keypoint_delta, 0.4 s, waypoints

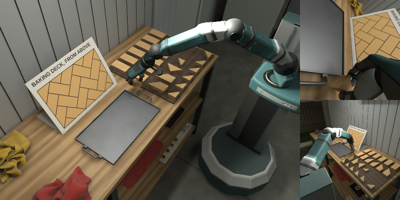R -49 1036 1021, 0 97 25, -95 8 -29, 24, tips 15 27 124, 21 69 125, 4 63 125. Base. Camera 1114, 2 76 65, 100 -3 0

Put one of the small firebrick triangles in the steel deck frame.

R493514448428484538463479532t501511497i500492498m500496498 B500500500
